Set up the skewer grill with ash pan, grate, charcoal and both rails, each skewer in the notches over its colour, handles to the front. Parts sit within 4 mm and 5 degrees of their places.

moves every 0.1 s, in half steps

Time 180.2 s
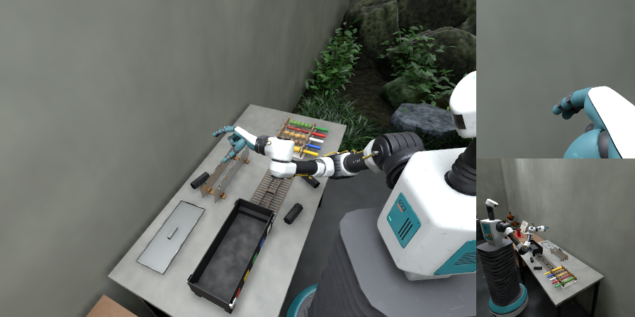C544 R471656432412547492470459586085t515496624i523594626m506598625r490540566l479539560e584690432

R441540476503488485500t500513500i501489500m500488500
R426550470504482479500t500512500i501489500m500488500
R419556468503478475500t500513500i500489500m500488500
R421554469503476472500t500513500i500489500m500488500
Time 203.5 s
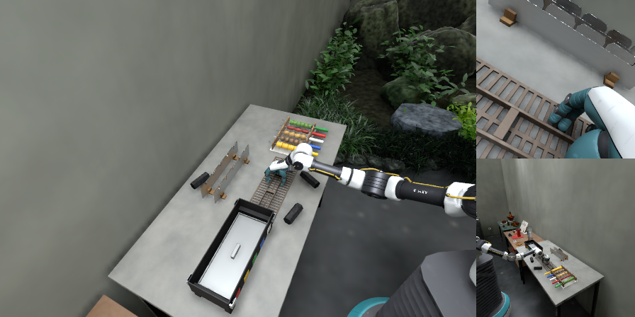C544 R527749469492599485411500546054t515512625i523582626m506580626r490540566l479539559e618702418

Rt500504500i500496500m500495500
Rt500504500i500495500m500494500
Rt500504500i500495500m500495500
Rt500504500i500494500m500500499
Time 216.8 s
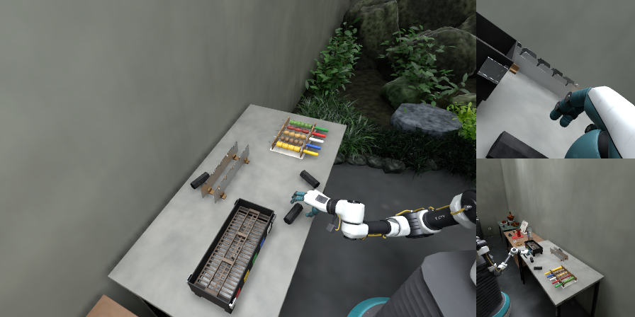C544 R548733417462587532434451556066t515506625i524587626m506588626r490540566l479539560e656735392

hold
hold
hold
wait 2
R499496498
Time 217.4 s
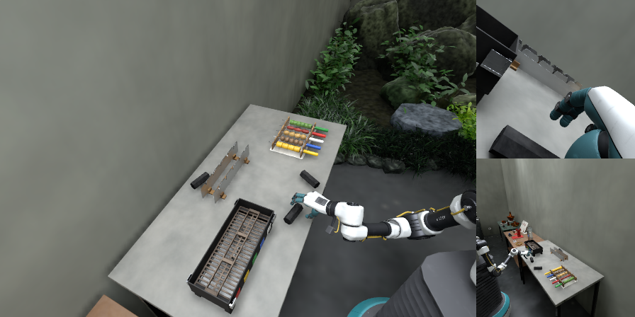C544 R548735417463587532434450556066t515506625i524587626m506588626r490540566l479539560e657736392

hold
R499498498
hold
hold
hold
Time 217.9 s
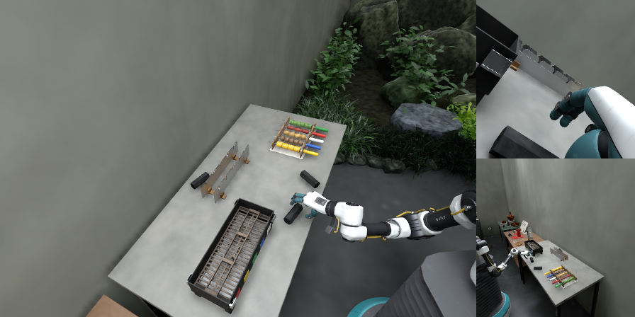C544 R548735417463587532434451556066t515506625i524587626m506588626r490540566l479539560e656736391

R494512502501498502500t500504500i500493500m500495500
R488530507i500491500
R483542511t500504500i500496500m500495500
R482542513t500504500i500497500m500495500
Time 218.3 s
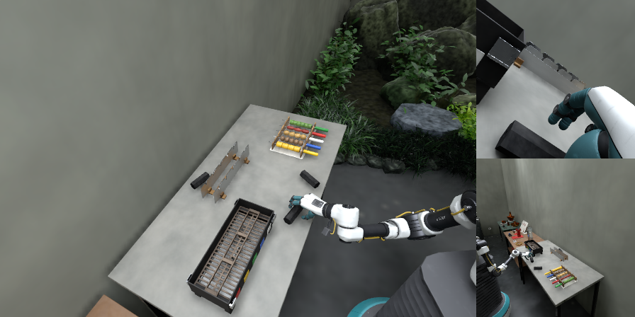C544 R545741419462587533434450556056t515510625i524580626m506582626r490540566l479539560e657736391

R483534511t500504500
R488526510t500504500
R494512505i500497500m500498500l500500499
Rt501508499i499495499m500495499r500500498l500500498
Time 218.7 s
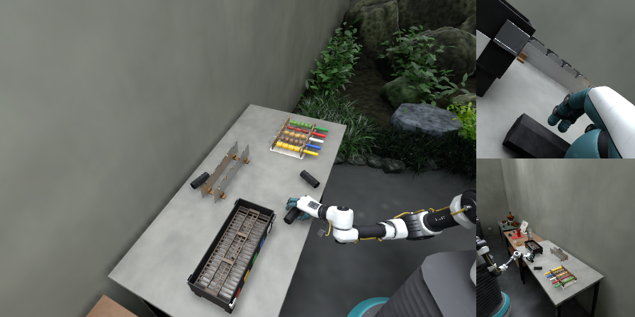C544 R543746421462587532434450556048t515515624i524577626m506578626r490540566l478539559e656736391

Rt500501500i500500499m501500500r500500501l501500500
Rt500499500i500502500r500500501
Rm500502500
R502498496498500501500t500504500i500496501m500495500
R503500495i500495500
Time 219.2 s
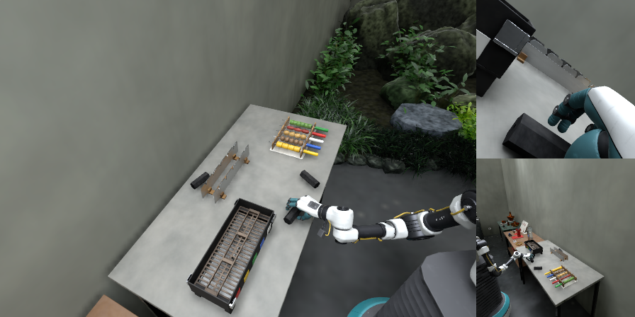C544 R543746421462587532434450556045t515517624i524577626m506577625r490540566l479539560e656736391

Rt500505500i500495500m500495500
R503498497t500504500i500494500m500495500
Rt500504500i500495500m500495500
Rt500504500i500494500m500495500
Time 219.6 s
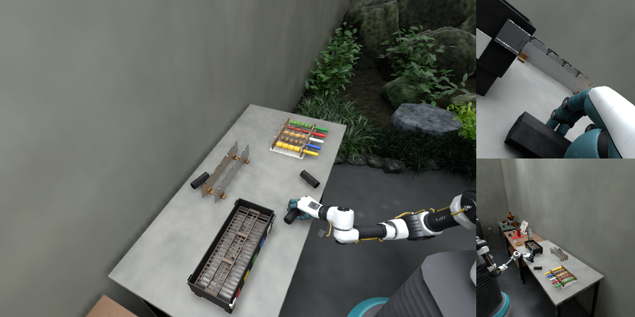C544 R543747421461587532434450556033t515522625i524570626m507570626r490540566l479539560e656736391

Rt500503499i500497499m500498499
Rt500510498i499495499m500496498r500500498l500500498
Rt501517496i499492498m499493497r500500497l500500497
Rt501517496i499492498m499492497r500500497
Rt502518496i499491498m500491498r500500497l501500497
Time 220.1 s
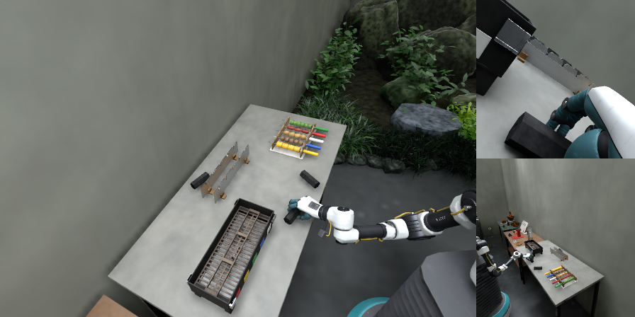C544 R543747421461587532434450556031t515523624i524569625m506569625r490540563l479539557e656736391

R502484499r500500497
R500462497r500500497l501501498
R500432497i499491498m499492497r500500497l500500498
R500408497
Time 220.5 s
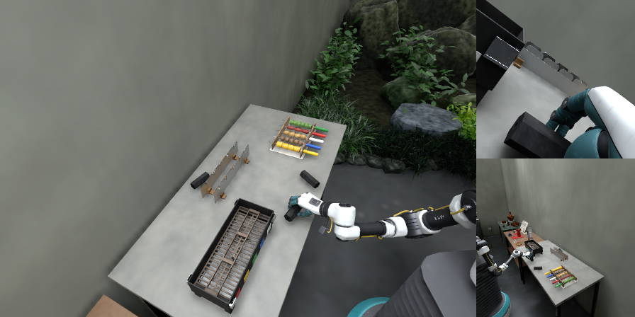C544 R543739421461587532434450556031t515523624i524569625m506569625r490540559l479539554e655735392

R498394494500498500500r500501497l500500498
R489388491499496498500
R476392481500494497500
R459400469499494496500r500501499l500501499
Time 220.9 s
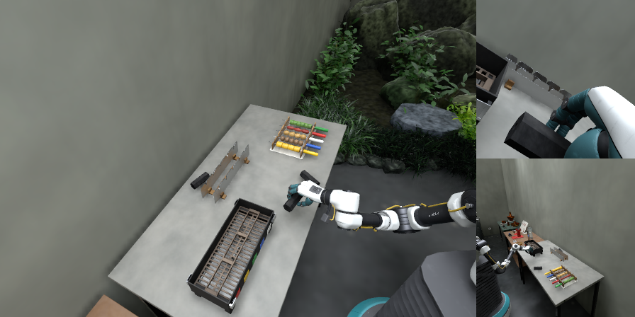C544 R540718418461587530432451554031t515523624i524569625m506569625r490541557l479540552e645732396

R441422455499494496500
R424440444497492497500
R416462437497490497500r499502499l500501499
R415478436496490495500
